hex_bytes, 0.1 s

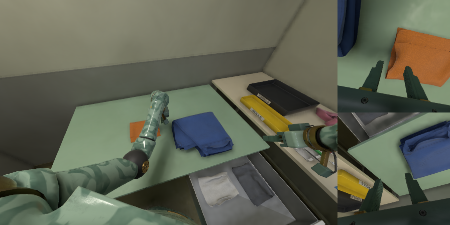R 410 387 234, -4 85 52, -100 0 -8, 44. L -69 546 446, -12 98 15, -96 -8 -26, 40. Base. Head 15 46. Camera 1415, 0 72 69, 100 0 0

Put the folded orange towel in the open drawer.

8008008008008008009A181D88F7AE8357F27D38AB800800800800800
